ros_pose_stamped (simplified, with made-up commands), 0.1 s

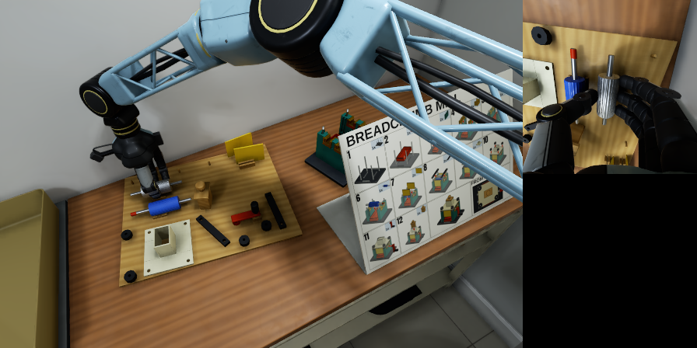R 848 377 48, -8 1 -100, 99 -14 -8, 29, tips 0 -32 175, 30 23 178, 0 21 178, -30 20 178. Base. Camera 220 311 653, 62 -25 -74, -45 -89 -8
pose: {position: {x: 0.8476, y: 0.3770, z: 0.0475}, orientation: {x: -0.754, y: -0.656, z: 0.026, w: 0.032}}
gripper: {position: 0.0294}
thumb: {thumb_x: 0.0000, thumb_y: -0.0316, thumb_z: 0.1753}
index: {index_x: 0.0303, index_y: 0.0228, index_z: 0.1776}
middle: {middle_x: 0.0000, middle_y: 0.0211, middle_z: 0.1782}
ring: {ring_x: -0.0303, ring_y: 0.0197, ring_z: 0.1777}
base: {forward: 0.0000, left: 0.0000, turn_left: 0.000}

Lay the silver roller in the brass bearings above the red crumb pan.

pose: {position: {x: 0.8431, y: 0.3614, z: 0.0742}, orientation: {x: -0.779, y: -0.626, z: 0.022, w: 0.024}}
gripper: {position: 0.0149}
thumb: {thumb_x: 0.0000, thumb_y: -0.0081, thumb_z: 0.1674}
index: {index_x: 0.0303, index_y: 0.0111, index_z: 0.1736}
middle: {middle_x: 0.0000, middle_y: 0.0074, middle_z: 0.1739}
ring: {ring_x: -0.0303, ring_y: 0.0079, ring_z: 0.1737}
